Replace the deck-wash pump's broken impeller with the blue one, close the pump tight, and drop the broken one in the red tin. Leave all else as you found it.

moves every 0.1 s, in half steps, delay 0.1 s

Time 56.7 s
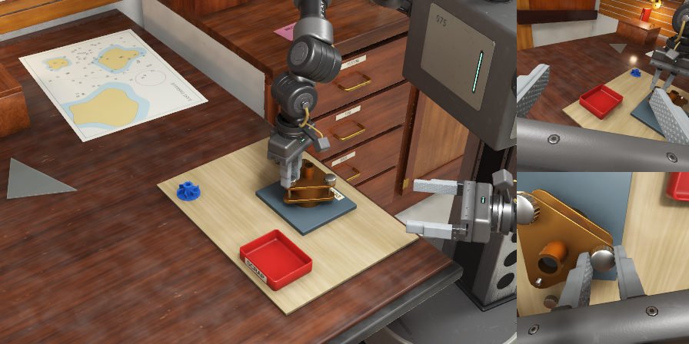C538 R519743553500600500450500413025e530648611 L567702486404511527528505596110e675739476

R500498503500398500510
R500498503500482500500
R501498501500568500500
R500500500499610499500
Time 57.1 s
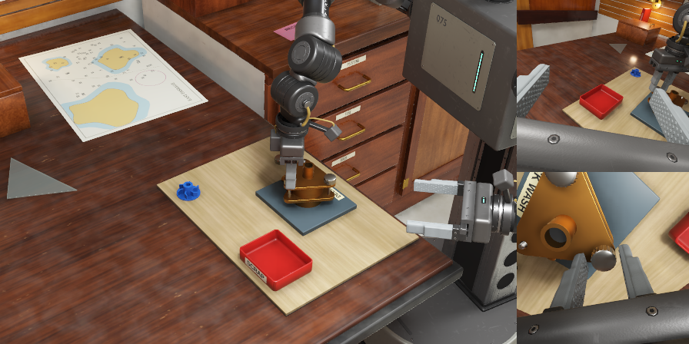C538 R519743553500600500486500401035e532644610 L567702486404511527528505596110e675739476

R499502499500620500500
R500500500500622500500
R500500500500622500500
R499500501500622500500
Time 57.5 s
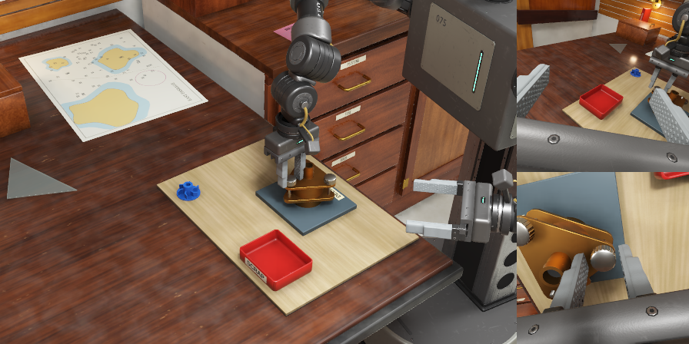C538 R519743553500600500415500448035e527650612 L567702486404511527528505596110e675739476

R499500501500620500500
R500500500500618500500e492520500
R500500500501620499500e497512497
R501500501501620499500e501502496
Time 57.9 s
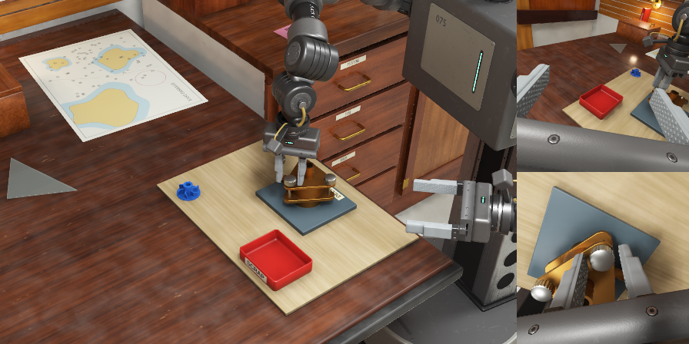C538 R519743553500600500406500535035e524656613 L567702486404511527528505596110e675739476

R503500500500620500500e500500500
R500500500500618500500e500500500
R500500500500618500500e500500500
R500500500500622500500e500500500
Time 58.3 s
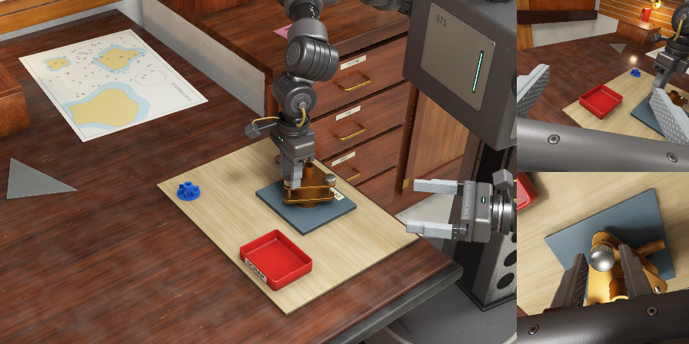C538 R519743553500600500468500595035e524656613 L567702486404511527528505596110e675739476

R500500500500622500500e500502500
R500498500501620499500e500502500
R500498500501620499500e501500499
R501500501500620500500e500498500
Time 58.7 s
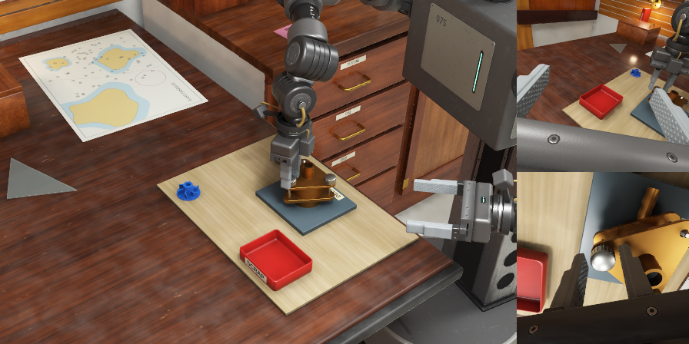C538 R519743553500600500555500584035e524657613 L567702486404511527528505596110e675739476

R501500501500620500500e499500501
R499500501500620500500e501496501
R499500501500618500500e500500500
R500500500500620500500e499502501
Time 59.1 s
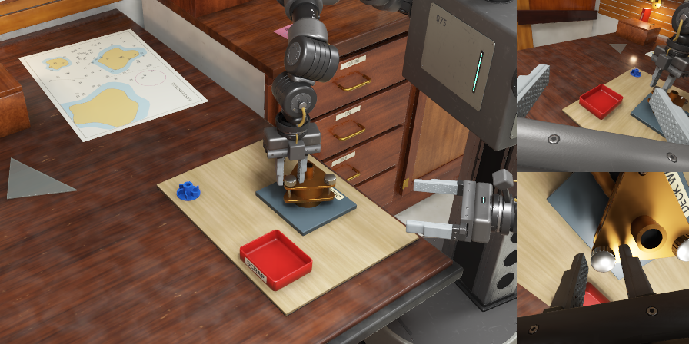C538 R519743553500600500600500510035e524656613 L567702486404511527528505596110e675739476

R500500500499604499481e499502499
R500500500500520500500
R500500500500430500500e511478497
R501500501500388500500
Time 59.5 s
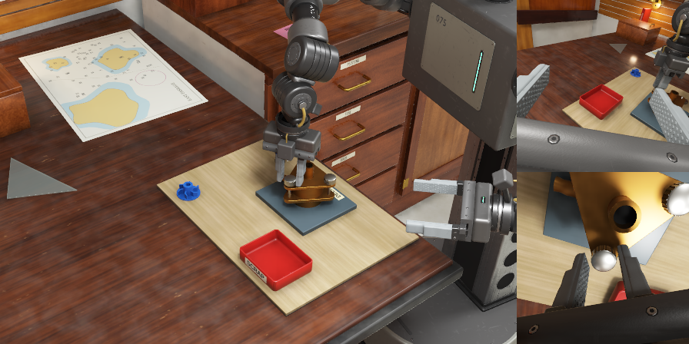C538 R519743553500600500596500471026e524656613 L567702486404511527528505596110e675739476

R500498503500380500500
R500498503500380500500e518468498
R500498503500380500500
R500498503501380501500e515480495
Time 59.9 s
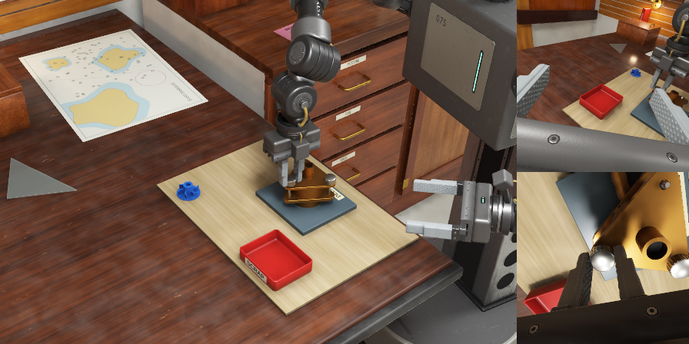C538 R519743553500600499583500555025e528650612 L567702486404511527528505596110e675739476

R499496501500380503500e507490498
R499496501499380501500e503494500
R499496501500380500500e503496500
R499494501499382501500e500498500
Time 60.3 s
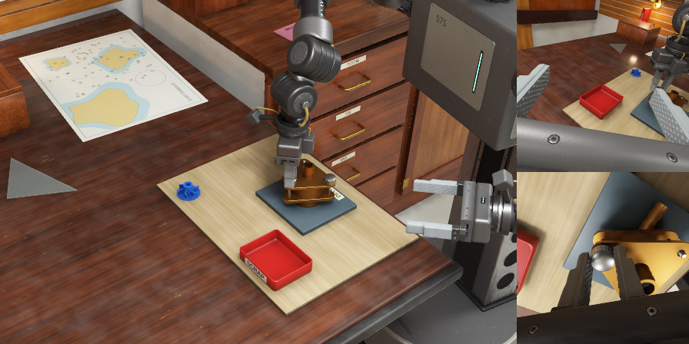C538 R519743553500600500508500600025e530647611 L567702486404511527528505596110e675739476

R499494501499382501500e497500503
R499494501499378501500e500496503
R499494501499378501500e501494501
R499494501499380501500e501494501
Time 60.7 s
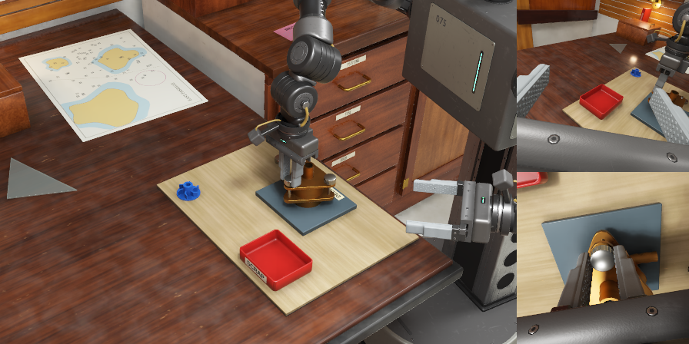C538 R519743553500600500428500569025e530647611 L567702486404511527528505596110e675739476

R500494500500380500500e501496501
R500494500500380500500e500498503
R500494500500380500500e502494504
R501498501500380500500e501496501
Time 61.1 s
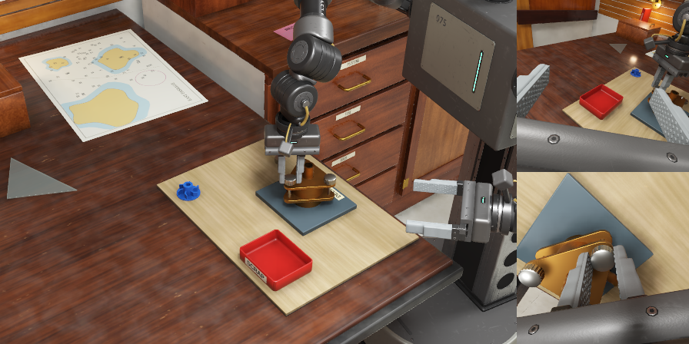C538 R519742553500600500401500486025e530647611 L567702486404511527528505596110e675739476

R501500501500380500500e499500501
R500500500500380500500e497502503
R500500500500382500500e500500500
R501500501500380500500
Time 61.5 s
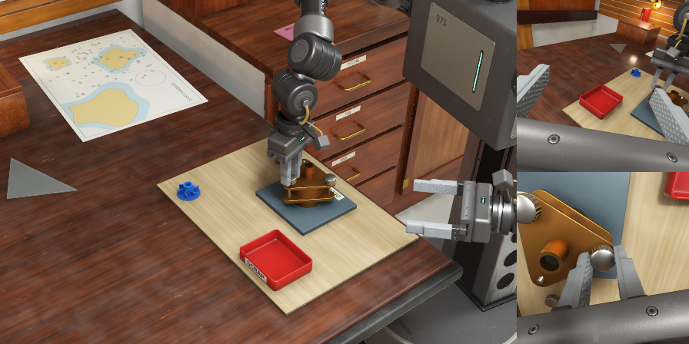C538 R519742553500600500449500414025e530646611 L567702486404511527528505596110e675739476

R501500501500388500500e511486497
R500498500500430500500
hold
R500500500500496500500
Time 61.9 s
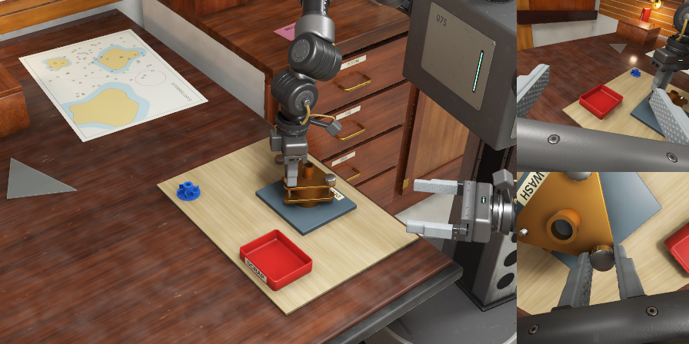C538 R519742553500600500511500401025e531644611 L567702486404511527528505596110e675739476

hold
R501498501500504500500
R499484501500520500500
R497472506500540500500
R491472524500566500500
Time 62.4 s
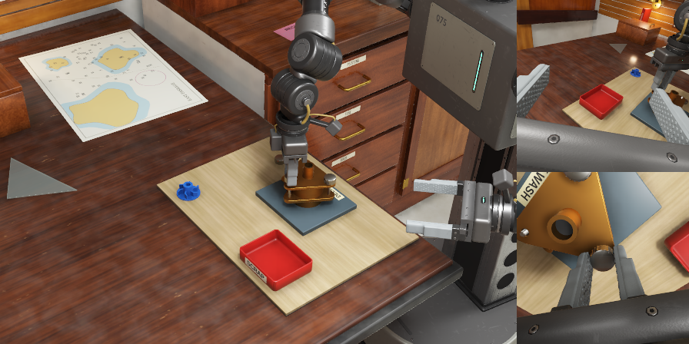C538 R519741553500600500505500400025e531644611 L567702486404511527528505596110e675739476

R481478548500586500500
R473488565500596500500
R470496575501600499500
R470500578501600499500
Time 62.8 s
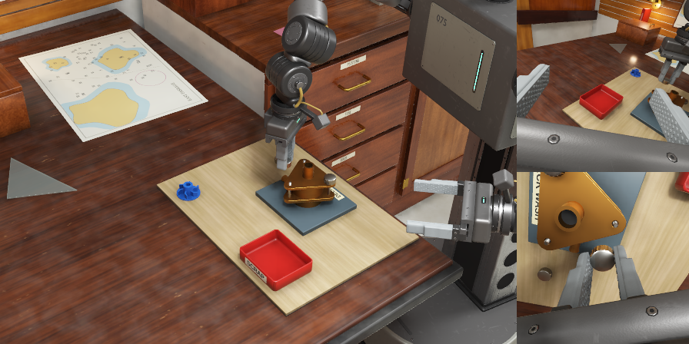C538 R516736562500600500449500414025e525643621 L567702486404511527528505596110e675739476

R471500576500600500500
R471504574500600500500
R472508569500600500500
R477518558501600499500e473522554
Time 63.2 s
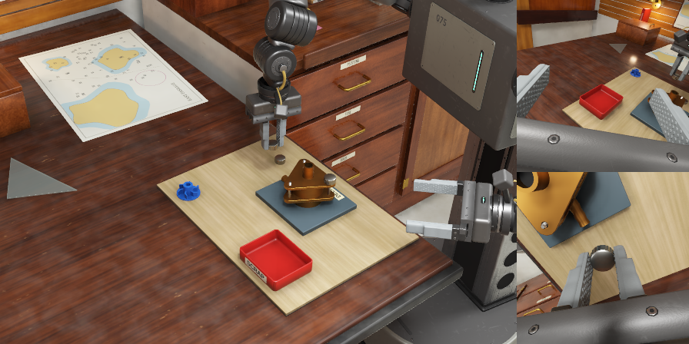C538 R509737578500600500404500472025e515646637 L567702486404511527528505596110e675739476

R484532545501600499500e476530538
R489548527500598500500
R494560516500600500500
R498568509500600500500
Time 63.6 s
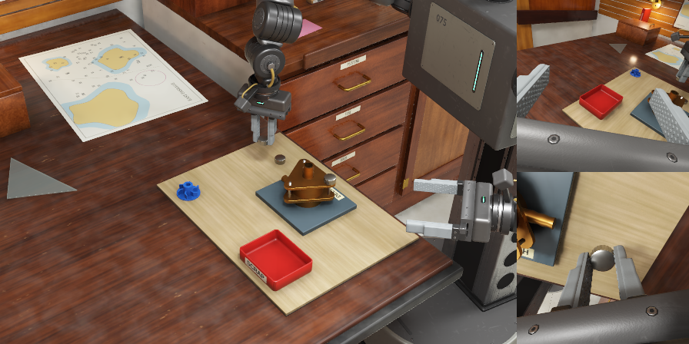C538 R505743588500600500410500544025e509653646 L567702486404511527528505596110e675739476

R499570501500594500500
R500562500500582500500
R500546500500562500500
R501530501500536500500
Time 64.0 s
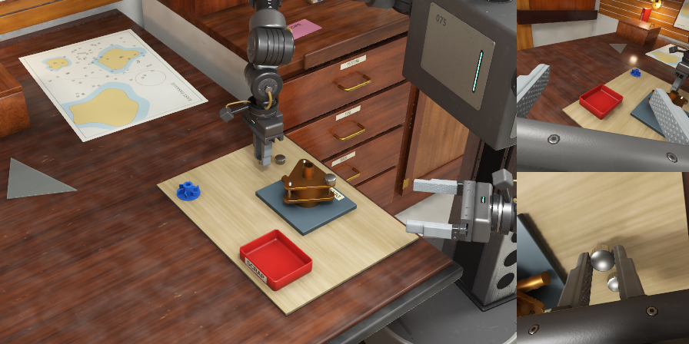C538 R505758589500600500459500591025e505667646 L567702486404511527528505596110e675739476

R500514500
R500506500
R501502499500500500510
hold
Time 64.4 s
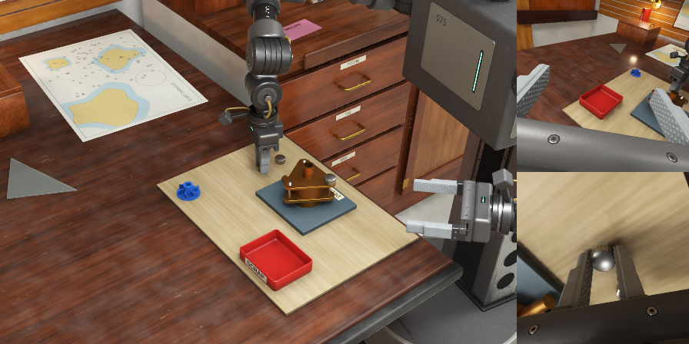C538 R505762589500600500474500597025e505671646 L567702486404511527528505596110e675739476

hold
hold
hold
hold
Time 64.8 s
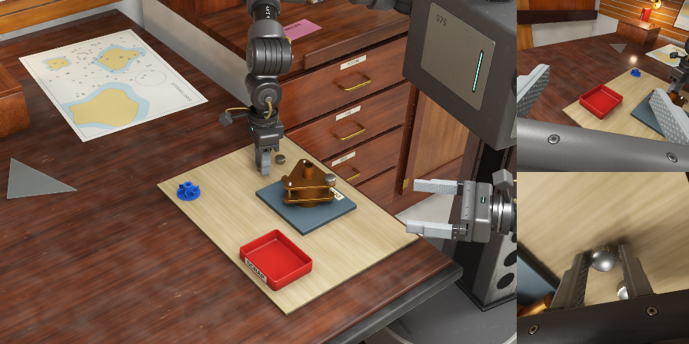C538 R505762589500600500474500597035e505671646 L567702486404511527528505596110e675739476

R499472501500522500500e504474501
R499442501500546500500e510444504
R501418501500566500500e517420505
R503408500501576499500e521420503
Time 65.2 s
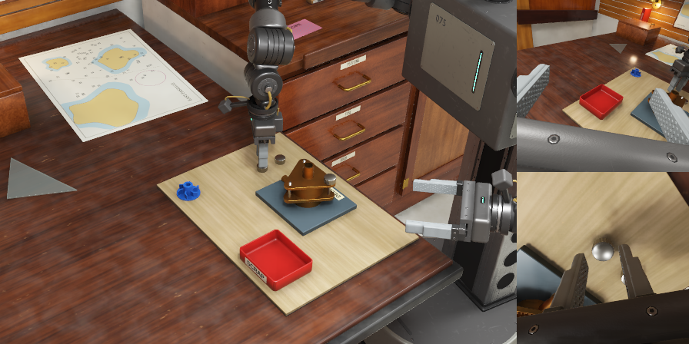C538 R505754589500600500496500600035e506665646 L567702486404511527528505596110e675739476

R507404493501586499500e527420500
R516412485500592500500e531426493
R537434466500594500500e530446473
R558458445501594499500e530466449
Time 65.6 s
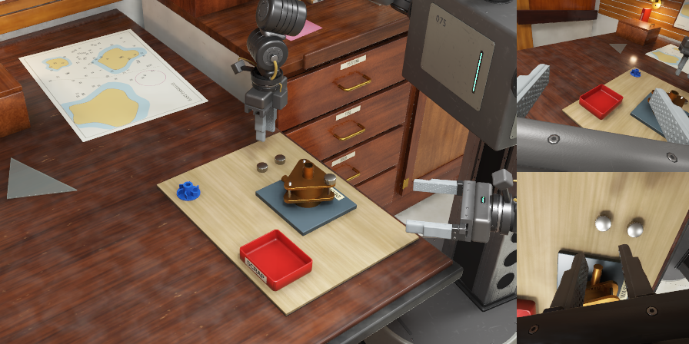C538 R507735587499600499558501582035e511648646 L567702486404511527528505596110e675739476

R575482430501592499500e533480430
R581494422500592500500e532498423
R585500421500590500500e533506419
R585502421500590497500e541502419
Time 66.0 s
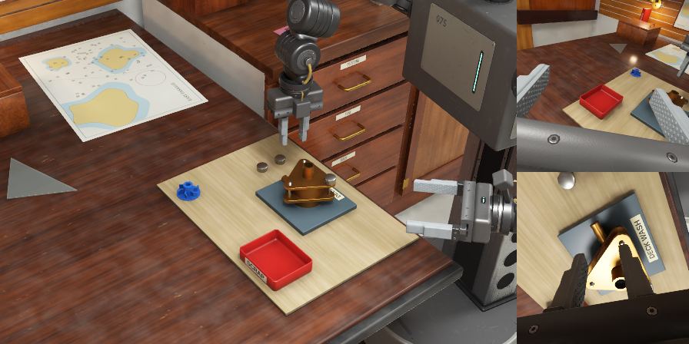C538 R523731572499600500596501527035e518643633 L567702486404511527528505596110e675739476

R581504425499588499500e542508422
R572508433500584500500e536522430
R545522460500566500500e518530454
R519534482499548499500
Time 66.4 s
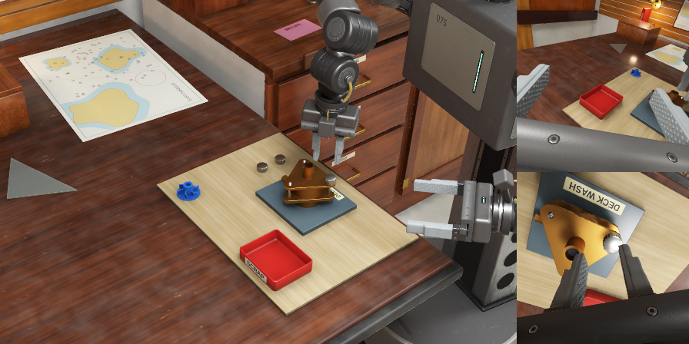C538 R540733556500600500594500466035e527646616 L567702486404511527528505596110e675739476

R503524497499526499500
hold
hold
hold
